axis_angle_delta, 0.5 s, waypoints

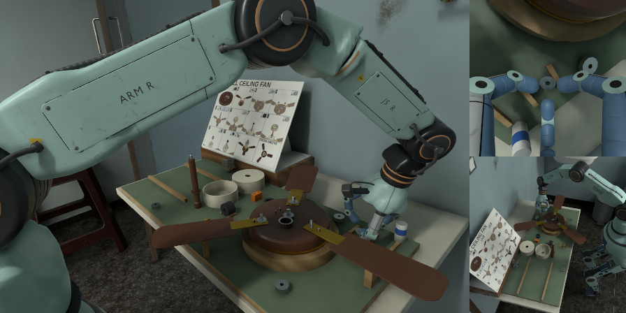R 524 -250 793, 7 36 -93, 95 27 17, 26, tips 0 -21 133, 19 10 133, -18 10 133. Base. Camera -77 -395 1198, 72 60 -35, 62 -78 -8

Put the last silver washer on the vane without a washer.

position: 0.1 0.5 -1.3; rotation: -0.93 -0.07 -0.35 0.7; gripper: 2.6; thumb: 0.0 -0.1 0.0; index: 0.0 0.0 0.0; middle: 0.0 0.0 0.0
base: 0.0 0.0 0.0
